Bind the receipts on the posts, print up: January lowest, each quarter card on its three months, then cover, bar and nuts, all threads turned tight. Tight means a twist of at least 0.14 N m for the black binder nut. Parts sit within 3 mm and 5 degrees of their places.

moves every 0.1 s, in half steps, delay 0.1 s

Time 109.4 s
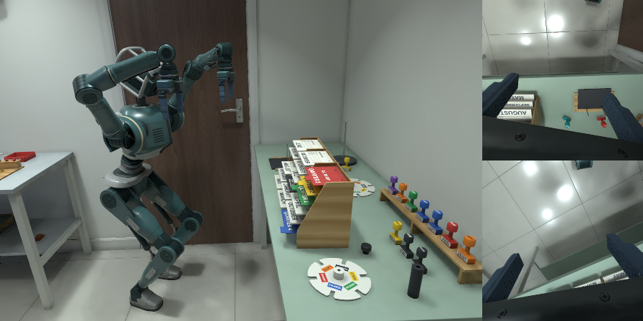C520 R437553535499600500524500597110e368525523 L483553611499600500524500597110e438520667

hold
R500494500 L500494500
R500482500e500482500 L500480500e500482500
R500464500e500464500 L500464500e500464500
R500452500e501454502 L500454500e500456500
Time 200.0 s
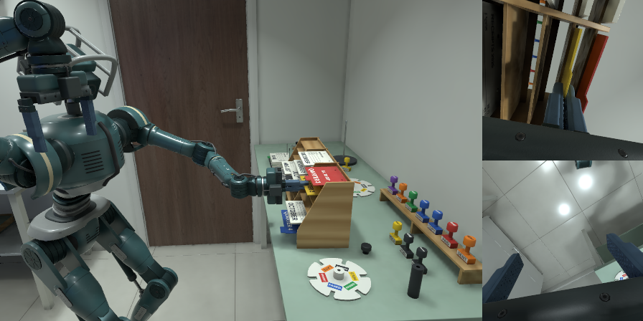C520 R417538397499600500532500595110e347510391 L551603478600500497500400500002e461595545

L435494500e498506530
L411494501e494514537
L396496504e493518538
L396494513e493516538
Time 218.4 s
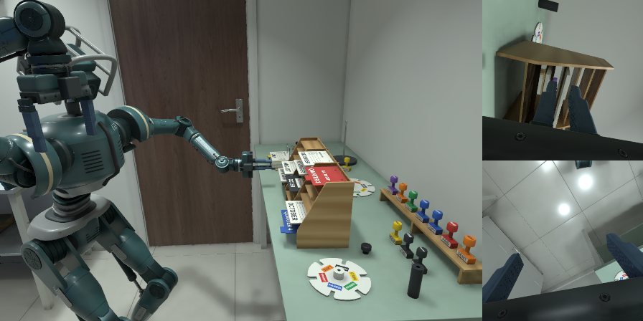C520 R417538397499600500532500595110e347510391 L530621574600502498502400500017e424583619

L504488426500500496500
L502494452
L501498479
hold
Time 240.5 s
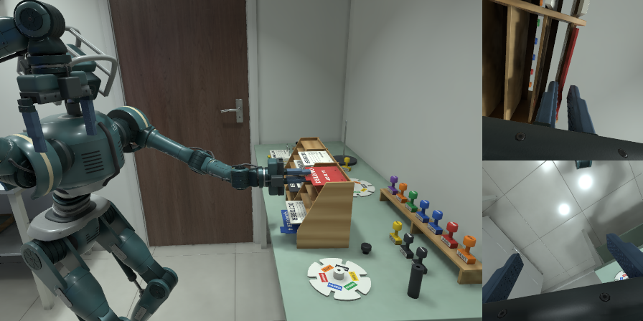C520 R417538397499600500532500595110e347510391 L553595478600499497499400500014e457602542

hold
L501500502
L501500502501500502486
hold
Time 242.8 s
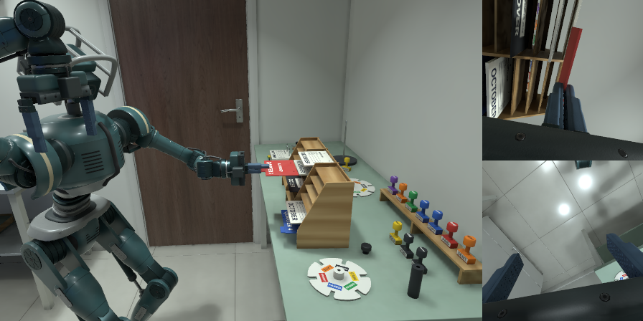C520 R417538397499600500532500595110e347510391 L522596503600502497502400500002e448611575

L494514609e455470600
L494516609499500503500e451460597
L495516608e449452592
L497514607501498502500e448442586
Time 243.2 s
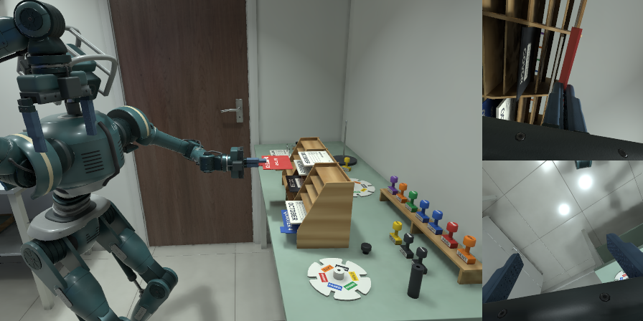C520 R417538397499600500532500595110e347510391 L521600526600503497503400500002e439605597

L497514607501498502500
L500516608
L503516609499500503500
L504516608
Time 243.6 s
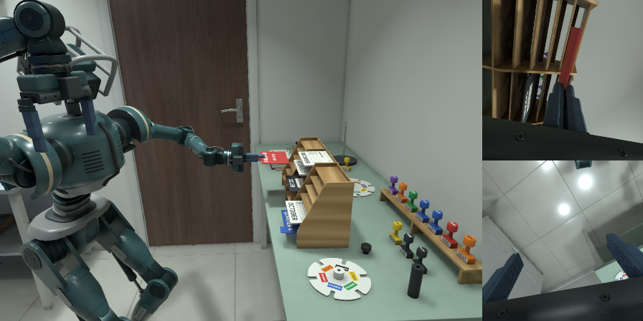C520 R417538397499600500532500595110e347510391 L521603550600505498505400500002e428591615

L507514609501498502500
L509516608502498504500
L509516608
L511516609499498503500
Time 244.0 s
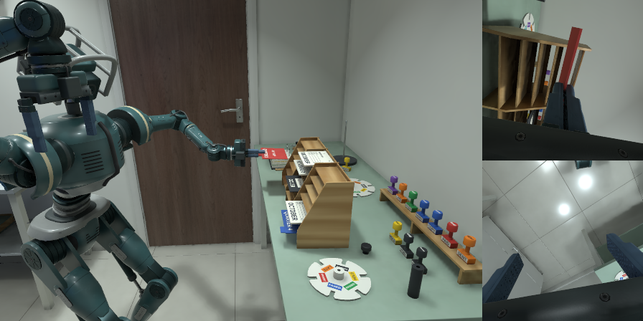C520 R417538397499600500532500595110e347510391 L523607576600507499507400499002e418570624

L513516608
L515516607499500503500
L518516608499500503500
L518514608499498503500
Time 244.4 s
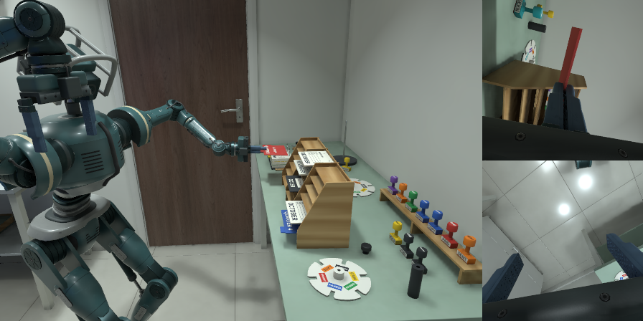C520 R417538397499600500532500595110e347510391 L526610597600508499508400500002e416563625

L518516608499498503500
L519516607
L519516607499498503500
L519514607
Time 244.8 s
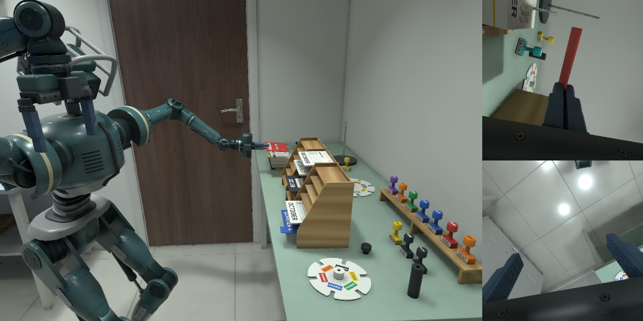C520 R417538397499600500532500595110e347510391 L531613620600510499510400500002e415563625

L519512605
L518516595501500502500
L519516580501498502500
L520518552499498503500
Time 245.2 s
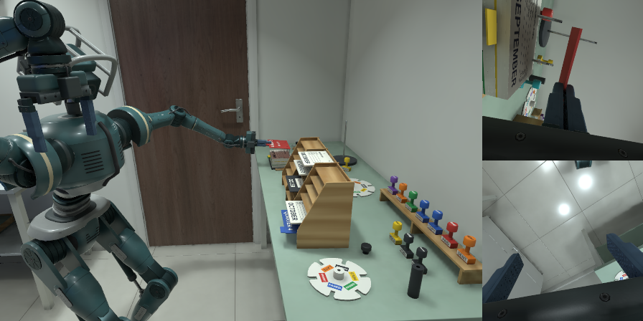C520 R417538397499600500532500595110e347510391 L535616642599511500511401500002e418572624

L521516523
L514510506
hold
hold
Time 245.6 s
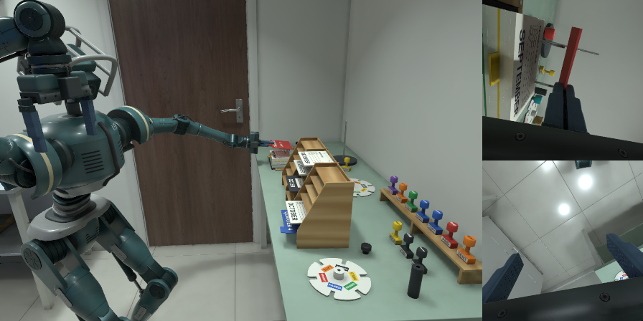C520 R417538397499600500532500595110e347510391 L539619649599512500512401500002e422581620

hold
hold
L497500499
L495500498
L497504499
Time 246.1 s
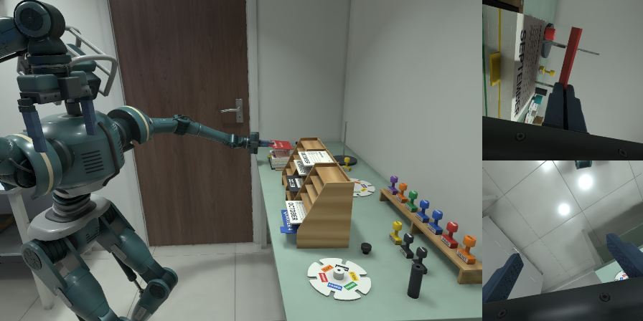C520 R417538397499600500532500595110e347510391 L539619649599512500512401500002e422581621

L500508500
L500512500
L500510500
hold
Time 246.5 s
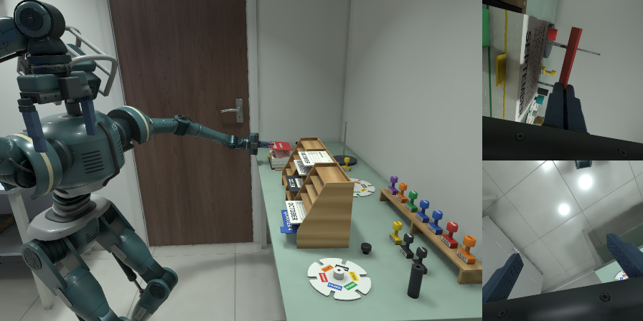C520 R417538397499600500532500595110e347510391 L539621649599512500512401500002e422582620

hold
hold
L500514500
L500526500
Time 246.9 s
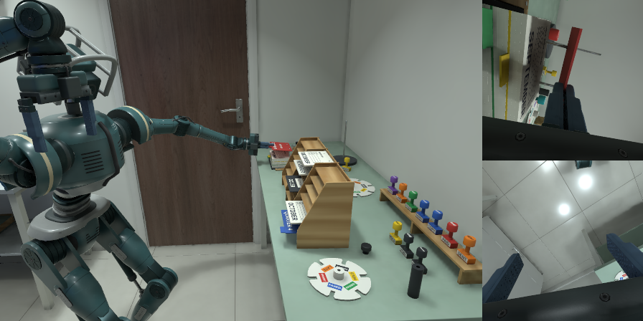C520 R417538397499600500532500595110e347510391 L539621649599512500512401500002e422582620

L500532500
L500530500500500500512
L500518500
hold
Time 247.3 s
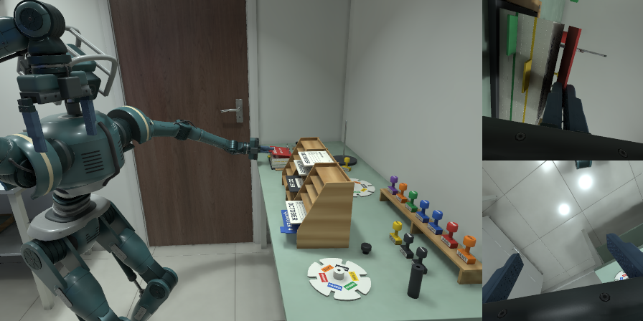C520 R417538397499600500532500595110e347510391 L539628649599512500512401500009e424587618

L500500500
hold
hold
L485498501
L468496499
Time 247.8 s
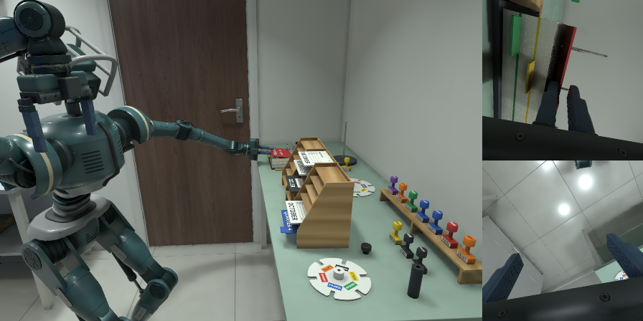C520 R417538397499600500532500595110e347510391 L538628648599512500512401500014e425587618

L452492486
L448492469499500498503
L464496440
L485500415
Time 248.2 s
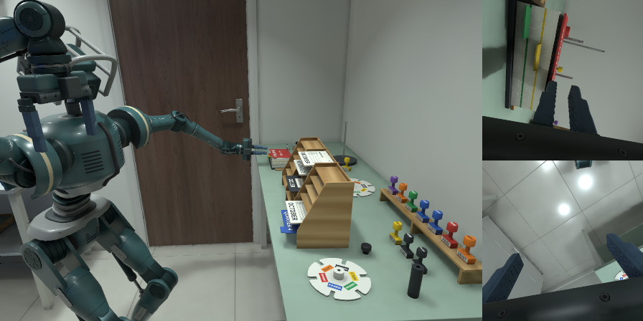C520 R417538397499600500532500595110e347510391 L528627644599512501512401500017e418577623

L498500400501502497500
L499498394
L500498392501500497500
L502498391501500497500
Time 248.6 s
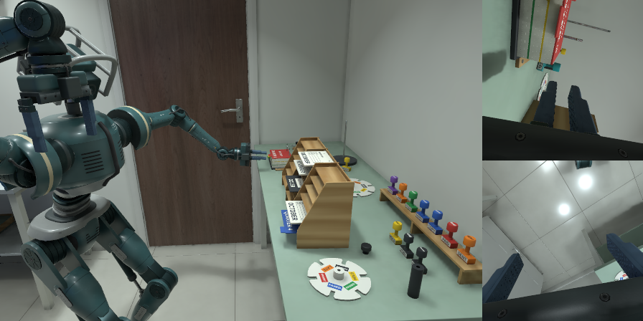C520 R417538397499600500532500595110e347510391 L527627623599510500510401500017e417570624

L502500391499502498500
L502498391501502497500
L502500391501502497500
L500500392
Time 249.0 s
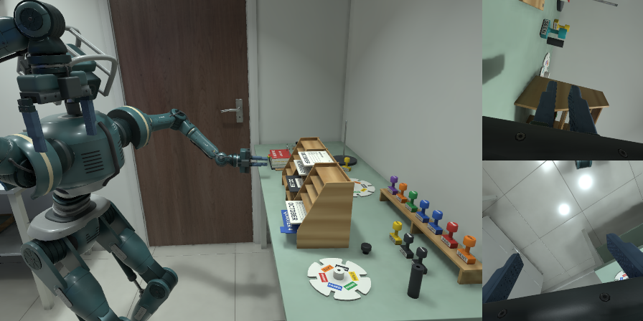C520 R417538397499600500532500595110e347510391 L527627596600508500508400500017e418577623

L500498392501500497500e516554483
L502498391500500496500e520558478
L502500391
L500502392501502497500
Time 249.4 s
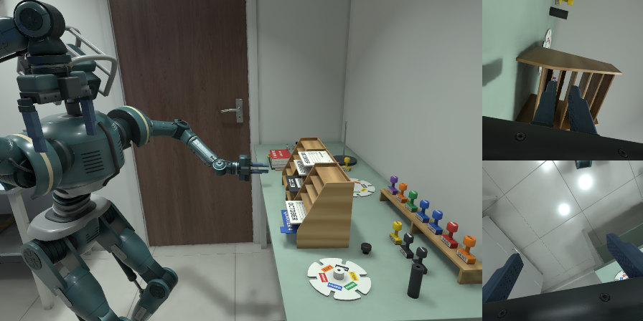C520 R417538397499600500532500595110e347510391 L526627575600507499507400500017e421586620

L500498392
L500500392
L500500392499502498500
L501500394
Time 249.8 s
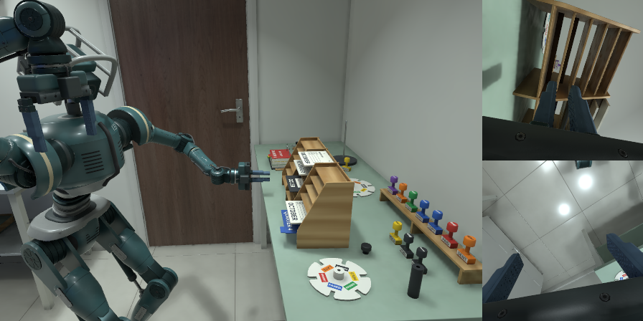C520 R417538397499600500532500595110e347510391 L526627552600506499506400500017e426601611

L503500393501500497500
L502500391501500497500e535552423
L500500392e533544420
L501500394498502496500e529538417
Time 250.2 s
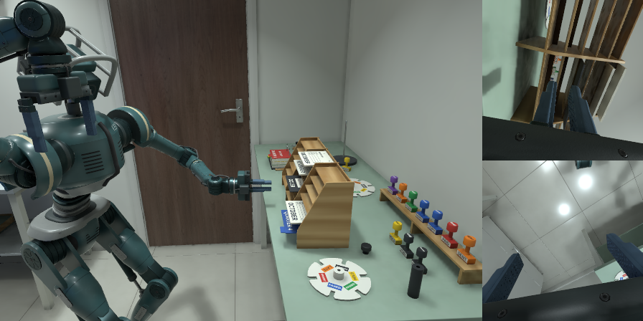C520 R417538397499600500532500595110e347510391 L526626528600504498504400500017e432614596

L500500392e526534412
L499500390501500497500e525530408
L500500392501500497500e523524405
L500500392e520516404
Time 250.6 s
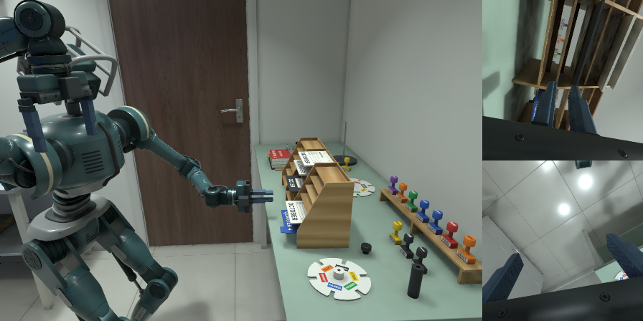C520 R417538397499600500532500595110e347510391 L525626502600501498501400500017e439623571

L500500396
L501500402499502498500
L501502428
L499500455
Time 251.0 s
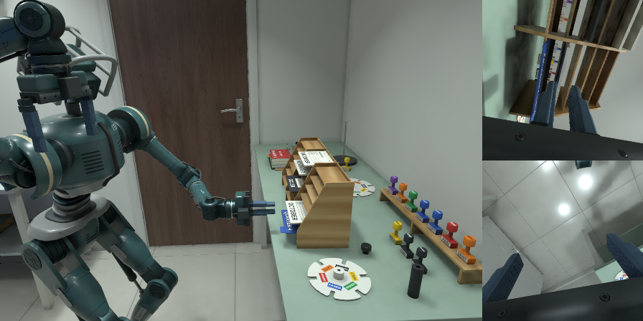C520 R417538397499600500532500595110e347510391 L525626483600500497500400500017e441624556

L501500479
hold
hold
L498500501
L503500501
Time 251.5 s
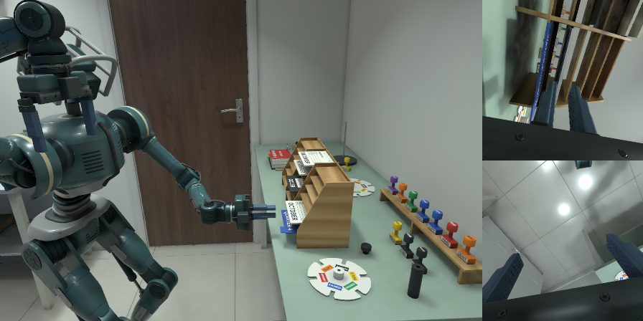C520 R417538397499600500532500595110e347510391 L525626479600500497500400500017e441624550

L516500501
L531498500
L544500498
L551500498
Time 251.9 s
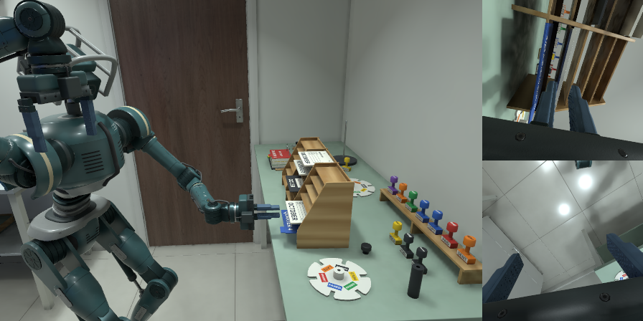C520 R417538397499600500532500595110e347510391 L531626479600500497500400500017e443622548

L546500498
L536498499
L521500501
hold
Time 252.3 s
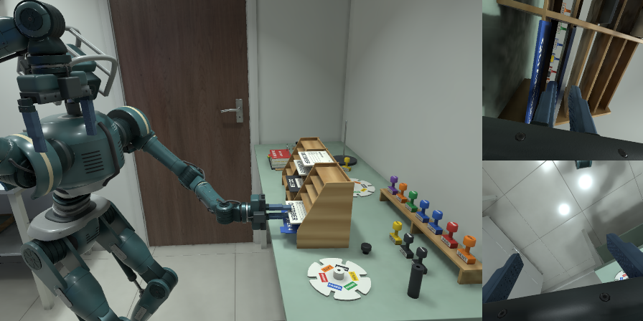C520 R417538397499600500532500595110e347510391 L538626478600500497500400500017e445620544

hold
L500500500500500500483
hold
L500500500
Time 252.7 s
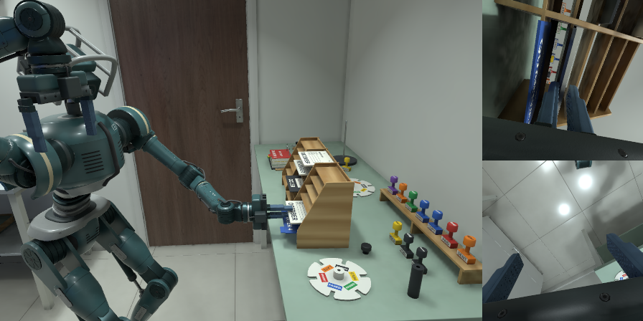C520 R417538397499600500532500595110e347510391 L539626478600500497500400500007e446619544

hold
hold
hold
L484498499
L463496499
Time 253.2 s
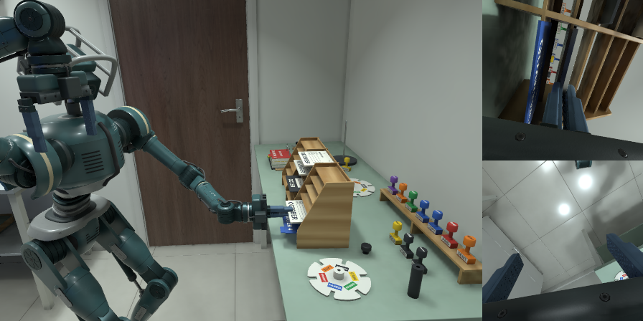C520 R417538397499600500532500595110e347510391 L538626478600500497500400500004e446619544

L435494500e483518527
L412494500e476524533
L398494503
L398494512
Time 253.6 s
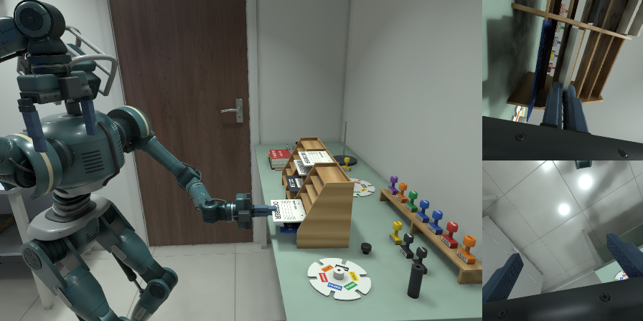C520 R417538397499600500532500595110e347510391 L520625479600501497501400500004e440625551

L417494536
L443494563502498499500
L472494589501498502500
L491494604e486484599
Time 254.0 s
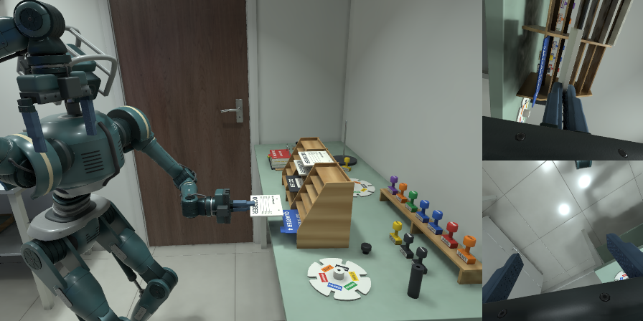C520 R417538397499600500532500595110e347510391 L507624488600501497501400500004e435628561

L502494612e487472606
L506494612500498500500e482466604
L505494610501498502500e477460600
L503494611e476452596
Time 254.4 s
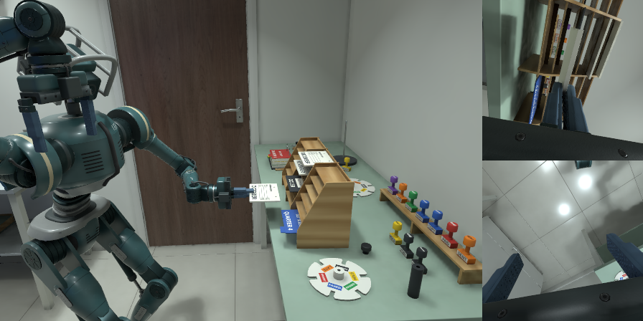C520 R417538397499600500532500595110e347510391 L508623515600503498503400500004e431621588

L505494610499500503500e472442593
L505494610e472432589
L507494609501498502500e471424583
L509494608501498502500
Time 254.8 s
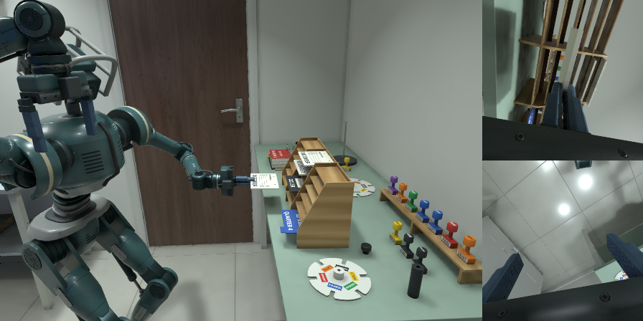C520 R417538397499600500532500595110e347510391 L510622536600504498504400500004e427611604

L511494607
L511496609
L514494610501498502500
L516494609
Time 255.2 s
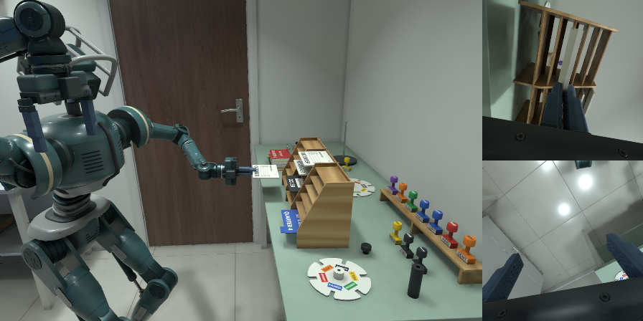C520 R417538397499600500532500595110e347510391 L513621560600505498505400500004e421592618

L518494608499498503500
L520494609499500503500
L522494608499500503500
L524496607
